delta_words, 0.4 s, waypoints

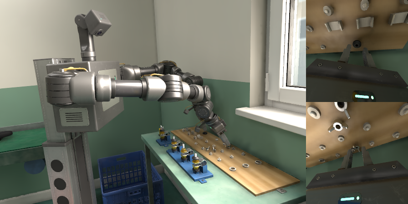R 335 417 999, 50 87 5, -9 0 100, 28. L 284 417 1236, 21 98 -1, 4 0 100, 36. Base. Camera 455, -1 19 98, 100 7 0

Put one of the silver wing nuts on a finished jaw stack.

R right 13 down 21 tipaway 0 L right 0 B500500500
